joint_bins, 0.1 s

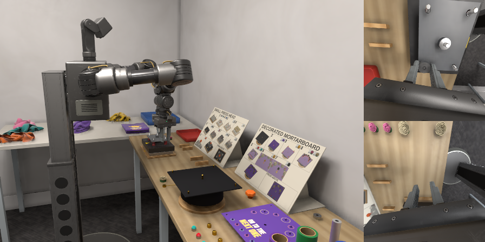R joints 99 11 -111 117 -69 -1 86, 417 -89 167, 0 0 -100, -95 -31 0, 29. L joints 98 31 -125 114 -60 -6 -107, 455 242 113, 0 0 -100, -100 10 0, 29. Torso joints 825. Base. Camera 132 -1496 611, 25 94 -23, 97 -26 1

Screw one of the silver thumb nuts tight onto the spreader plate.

128 128 128 128 128 128 128 66 129 127 126 128 129 128 95 101 128 128 128 128
